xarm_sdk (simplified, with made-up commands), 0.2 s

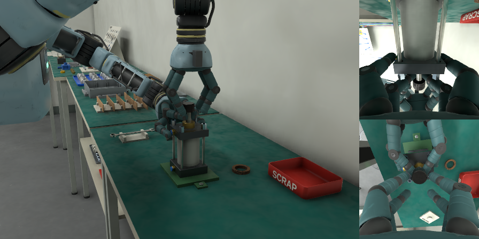R 406 -47 167, 0 0 -100, 99 -11 0, 33, tips 19 -25 131, 19 25 131, -19 24 131, -19 -24 131. L 409 -22 120, 0 -100 -7, 100 0 0, 70, tips 18 39 131, 19 -48 131, -19 -10 131, -19 11 131. Base. Camera 120 -714 359, 35 89 -29, 93 -36 -1
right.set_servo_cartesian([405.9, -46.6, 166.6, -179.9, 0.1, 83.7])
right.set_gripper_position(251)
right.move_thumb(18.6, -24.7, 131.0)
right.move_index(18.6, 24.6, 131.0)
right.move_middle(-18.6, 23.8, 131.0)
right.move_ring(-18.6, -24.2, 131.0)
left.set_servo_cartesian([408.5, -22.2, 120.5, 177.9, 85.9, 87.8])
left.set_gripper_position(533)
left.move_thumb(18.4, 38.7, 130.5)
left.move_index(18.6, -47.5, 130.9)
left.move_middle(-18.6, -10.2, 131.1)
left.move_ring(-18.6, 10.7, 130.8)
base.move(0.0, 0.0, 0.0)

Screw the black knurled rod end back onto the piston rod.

right.set_servo_cartesian([417.6, -44.0, 166.1, -179.9, 0.1, 121.7])
right.set_gripper_position(250)
right.move_thumb(18.6, -24.0, 130.8)
right.move_index(18.6, 24.9, 131.0)
right.move_middle(-18.6, 24.1, 131.1)
right.move_ring(-18.6, -24.7, 131.1)
left.set_servo_cartesian([408.2, -21.6, 120.5, 178.1, 86.0, 87.9])
left.set_gripper_position(419)
left.move_thumb(18.4, 10.3, 123.6)
left.move_index(18.6, -4.4, 121.2)
left.move_middle(-18.6, 23.0, 109.9)
left.move_ring(-18.6, -22.3, 109.8)
